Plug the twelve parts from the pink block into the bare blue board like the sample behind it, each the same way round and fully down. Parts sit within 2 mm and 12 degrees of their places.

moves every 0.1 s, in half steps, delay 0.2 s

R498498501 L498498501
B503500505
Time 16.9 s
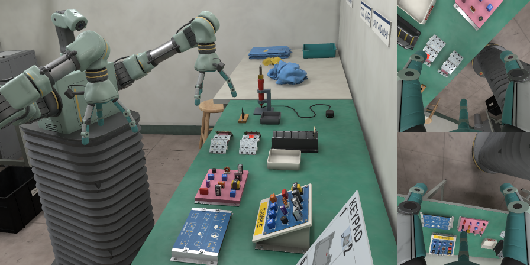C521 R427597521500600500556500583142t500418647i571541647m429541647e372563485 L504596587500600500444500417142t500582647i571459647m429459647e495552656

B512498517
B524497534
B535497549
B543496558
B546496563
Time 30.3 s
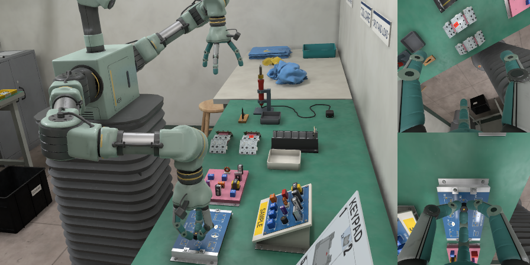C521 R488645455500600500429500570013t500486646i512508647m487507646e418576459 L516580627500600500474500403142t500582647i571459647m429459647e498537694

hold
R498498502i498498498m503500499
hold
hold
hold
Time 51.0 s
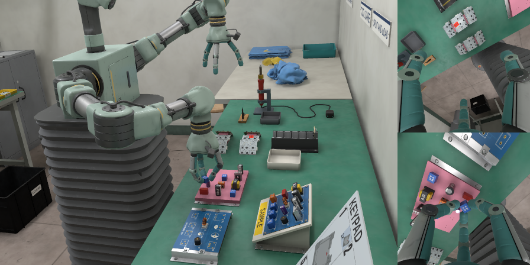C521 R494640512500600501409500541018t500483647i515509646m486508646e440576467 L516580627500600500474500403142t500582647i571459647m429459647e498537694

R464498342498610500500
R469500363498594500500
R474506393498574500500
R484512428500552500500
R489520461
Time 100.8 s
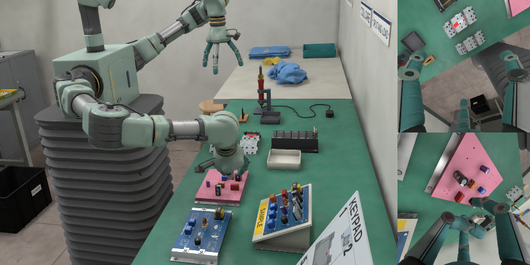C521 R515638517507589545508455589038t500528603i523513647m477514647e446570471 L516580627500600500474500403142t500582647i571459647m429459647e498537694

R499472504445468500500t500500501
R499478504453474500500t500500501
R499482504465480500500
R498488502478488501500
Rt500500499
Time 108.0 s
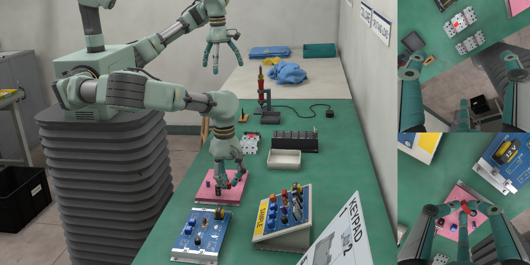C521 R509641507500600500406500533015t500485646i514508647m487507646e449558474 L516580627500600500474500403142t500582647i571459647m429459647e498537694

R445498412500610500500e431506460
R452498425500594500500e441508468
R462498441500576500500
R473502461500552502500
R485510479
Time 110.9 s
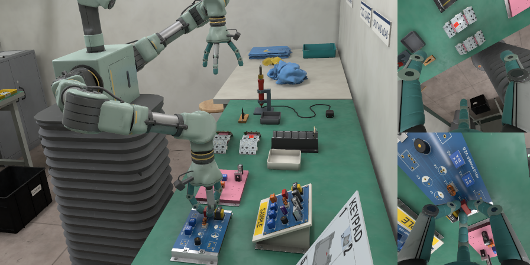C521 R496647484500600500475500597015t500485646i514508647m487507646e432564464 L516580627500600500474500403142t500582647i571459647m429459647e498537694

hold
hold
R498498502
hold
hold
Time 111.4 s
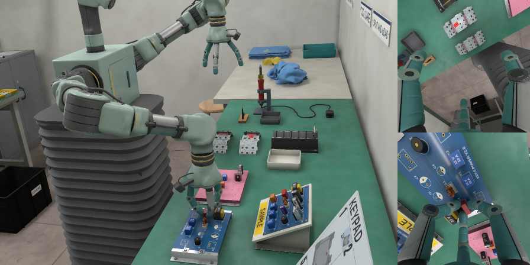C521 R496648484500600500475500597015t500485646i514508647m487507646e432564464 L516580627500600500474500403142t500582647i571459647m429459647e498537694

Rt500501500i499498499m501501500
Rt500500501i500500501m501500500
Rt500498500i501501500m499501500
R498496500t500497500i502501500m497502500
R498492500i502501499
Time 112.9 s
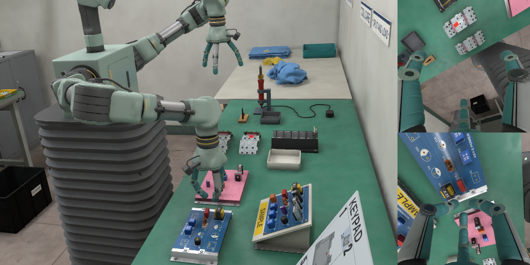C521 R502640498500600500458500591023t500481647i517510647m483509646e444559470 L515580627500600500474500403142t500582647i571459647m429459647e498537694

R570498664500438500500
R567498657502442500500
R561498642502448500500
R549500616502458500500
R536502588502468498500
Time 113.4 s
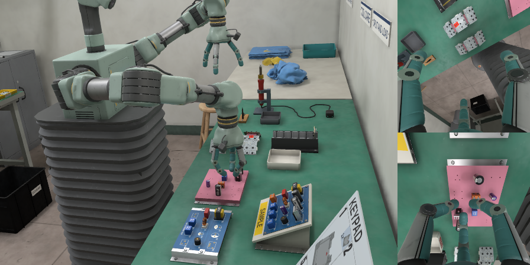C521 R517640532500600500424500565023t500481647i517510647m483509646e468558492 L516580627500600500474500403142t500582647i571459647m429459647e498537694

R520504553502480498500
R507506523
R501504506
R500502498500500500500
hold
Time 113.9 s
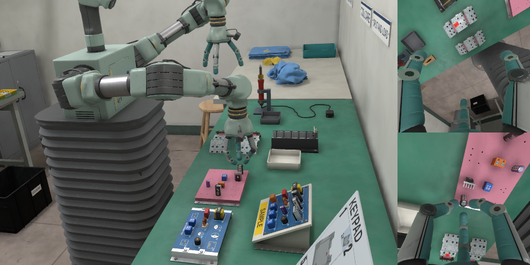C521 R524641546500600500413500549023t500481647i517510647m483509646e474560501 L516580627500600500474500403142t500582647i571459647m429459647e498537694

R498498498
hold
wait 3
R497496497
hold
hold
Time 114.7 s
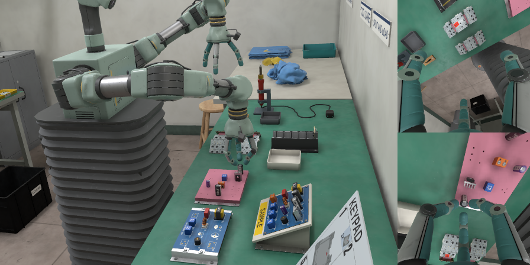C521 R524641546500600500413500550023t500481647i517510647m483509646e474560501 L516580627500600500474500403142t500582647i571459647m429459647e498537694

R496498499
hold
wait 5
R498504498t500499500m499501500
R498510498
R498518498
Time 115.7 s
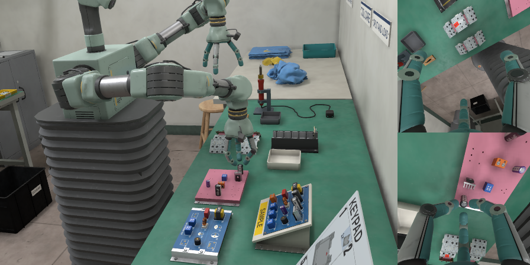C521 R524641546500600500413500550023t500481647i517510647m483509646e474560501 L516580627500600500474500403142t500582647i571459647m429459647e498537694

R498522500
R498520500
R498516500
R498508498
hold
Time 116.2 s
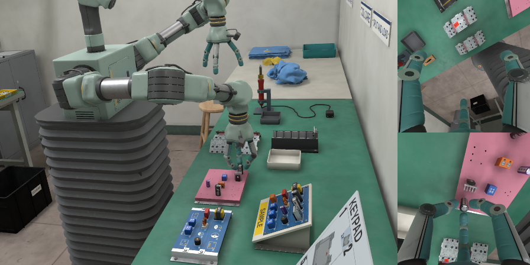C521 R524646546500600500413500550024t500480647i517510647m482510646e475563501 L516580627500600500474500403142t500582647i571459647m429459647e498537694

hold
hold
Rt500505500i496497500m504498500
hold
Rt500505500i495497500
Rt500505500i495497500m504498500
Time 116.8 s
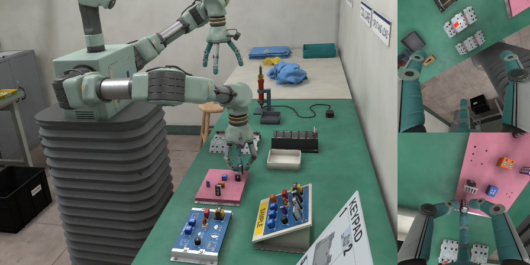C521 R524646546500600500413500550019t500483647i515509647m484509646e475563501 L516580627500600500474500403142t500582647i571459647m429459647e498537694

Rt500505500i499500500m504498500
Rt500502499i496498498m503499499
R496496501
R496492501m502498498
R498482498
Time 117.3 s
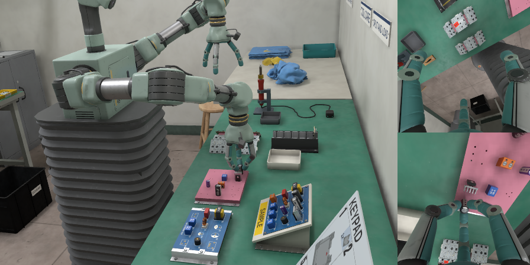C521 R524646546500600500413500550015t500486647i513508647m486509647e475563501 L516580627500600500474500403142t500582647i571459647m429459647e498537694

R498466498
R493452487500506500500
R487440468500520500500
R479444437500538500500
R470460406500556500500
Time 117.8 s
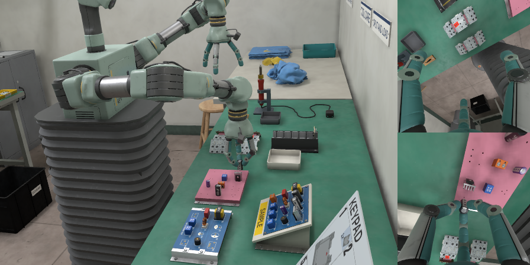C521 R523639544500600500415500553015t500485647i513508647m485508646e473559499 L516580627500600500474500403142t500582647i571459647m429459647e498537694

R462480377500572500500
R455492354500586500500e423498413
R452496343500594500500
R449498339500598500500
R449498337500600500500
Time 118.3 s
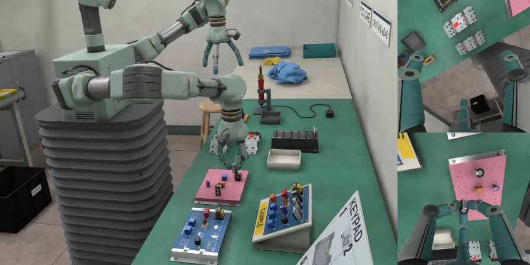C521 R516635519500600500453500588015t500485647i513508647m485508646e458556482 L516580627500600500474500403142t500582647i571459647m429459647e498537694

R449498337500600500500i498498499m503500499
R452498343500596500500
R455498354500588500500
R459504376498576500500
R467516401498562500500
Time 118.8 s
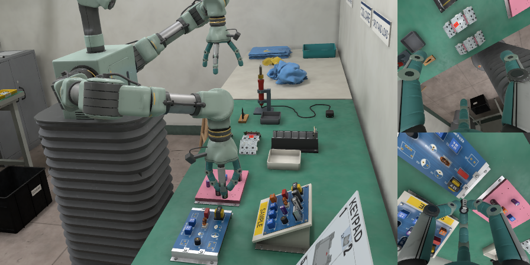C521 R506635485501600501522499598015t500485647i513507647m486508646e439559468 L515580627500600500474500403142t500582647i571459647m429459647e498537694

R477526434498542502500
R488530464
R495524487500508500500
R498516498
R498508502
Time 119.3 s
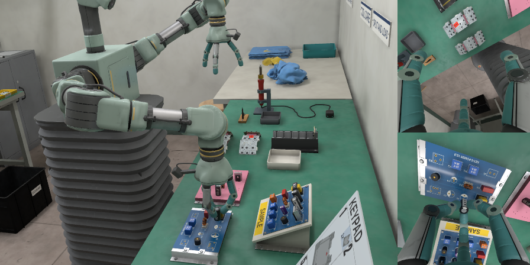C521 R501640471500600500549500587015t500485647i513507647m486508646e433563464 L516580627500600500474500403142t500582647i571459647m429459647e498537694

hold
hold
hold
Ri497499498m502498499
hold
R499496504
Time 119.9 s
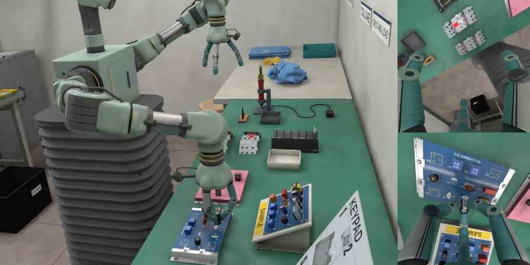C521 R502641471500600500549500587015t500485647i513507647m486508646e433564464 L515580627500600500474500403142t500582647i571459647m429459647e498537694

hold
R499496504
hold
hold
hold
hold
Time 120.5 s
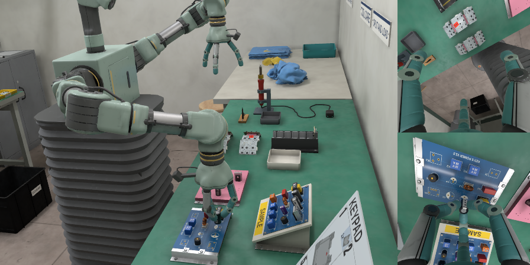C521 R502641472500600500549500587015t500485647i513508646m485508646e433564464 L516580627500600500474500403142t500582647i571459647m429459647e498537694

hold
R498502500500496500500i498499499m503500498
R498506500500494500500
R498508500500494500500
R498508500
R498506502
R498504502
R498504502
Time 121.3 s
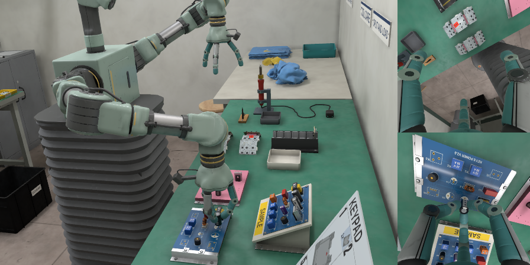C521 R502643471500600501547500588015t500485647i513508646m486509646e434565464 L516580627500600500474500403142t500582647i571459647m429459647e498537694

R498504500
R498504500
R498504500
R497504503
hold
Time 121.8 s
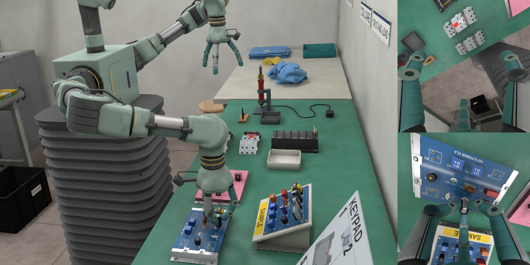C521 R502644471500600500547499588015t500486646i513508646m486509645e434565464 L515580627500600500474500403142t500582647i571459647m429459647e498537694

hold
hold
Rt500502499m502498500
hold
hold
R498492500
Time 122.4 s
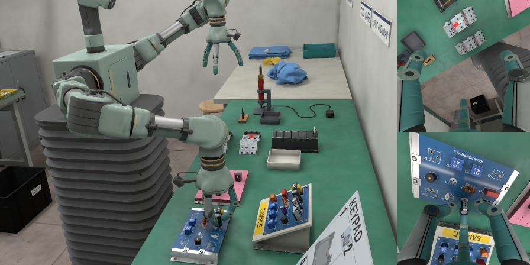C521 R502645472500600500546499589015t500486646i513507646m486509646e434566464 L516580627500600500474500403142t500582647i571459647m429459647e498537694

R498486502
R500482502
R500482502
R498488502
hold
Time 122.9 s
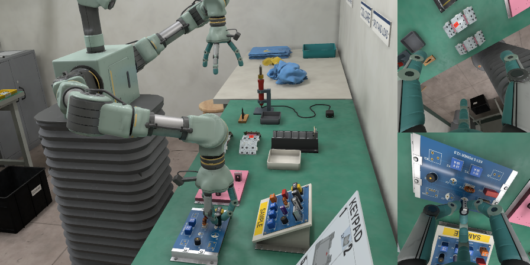C521 R502643472500600501547500588015t500486646i513508646m485508646e434565464 L516580627500600500474500403142t500582647i571459647m429459647e498537694

hold
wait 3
Ri497499499m504499498
hold
hold
R498502500e509498504
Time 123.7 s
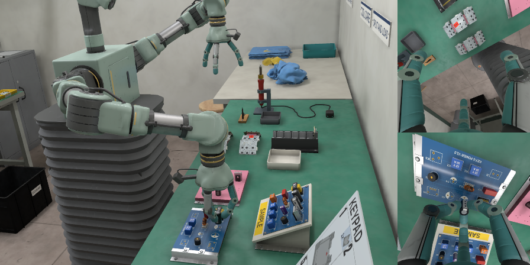C521 R502642472500600501547499588015t500486646i513508646m486509646e434564464 L516580627500600500474500403142t500582647i571459647m429459647e498537694

R496506501
R496508501
R497508503
R497506503
R498504502
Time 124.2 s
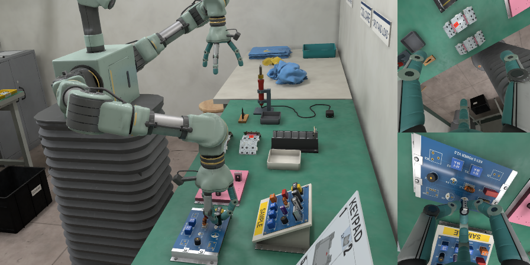C521 R502644472500600500547500589015t500486646i513508646m486509646e434564465 L516580627500600500474500403142t500582647i571459647m429459647e498537694

R500502500
R502500500
hold
R501498504
R497498505
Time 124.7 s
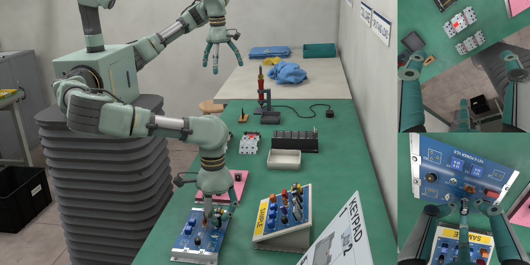C521 R502645471500600500547499588015t500486646i513508646m486509646e434565465 L515580627500600500474500403142t500582647i571459647m429459647e498537694

hold
R495498505
R495498503
R494498501
R494498499
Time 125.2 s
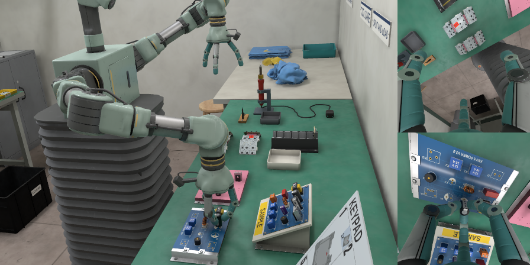C521 R502645472500600500547500589015t500486646i513508646m486509646e434565465 L516580627500600500474500403142t500582647i571459647m429459647e498537694

hold
R496498499
R498498498
R500496498
R502496498
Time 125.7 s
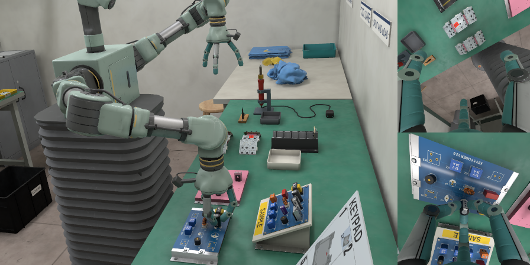C521 R501645472500600501547500589015t500486646i513508647m486509646e434565464 L516580627500600500474500403142t500582647i571459647m429459647e498537694

R502496500
R502498502
hold
R499498504
R497500505
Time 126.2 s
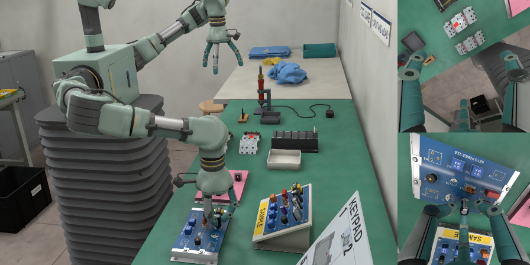C521 R502645471500600501547499588015t500486646i513508646m486509646e434565465 L515580627500600500474500403142t500582647i571459647m429459647e498537694

hold
hold
hold
hold
hold
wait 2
